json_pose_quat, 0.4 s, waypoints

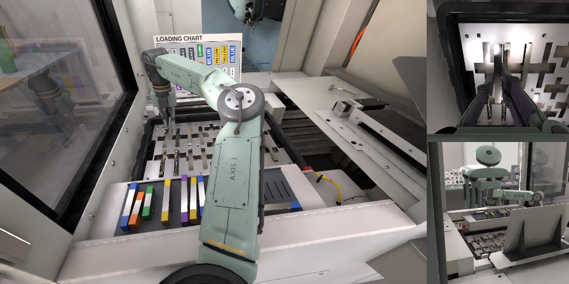R 842 89 133, 0 0 -100, 0 -100 0, 14. Base. Head -8 41. Camera 239 -11 542, 75 -10 -66, -14 -99 0
{"arm": {"position": [0.842, 0.089, 0.133], "rotation": [0.001, 1.000, -0.002, -0.001], "gripper": 0.014}, "base": [0.000, 0.000, 0.000], "head": [-0.137, 0.718]}

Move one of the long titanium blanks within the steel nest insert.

{"arm": {"position": [0.842, 0.118, 0.101], "rotation": [0.000, 1.000, -0.002, 0.000], "gripper": 0.000}}
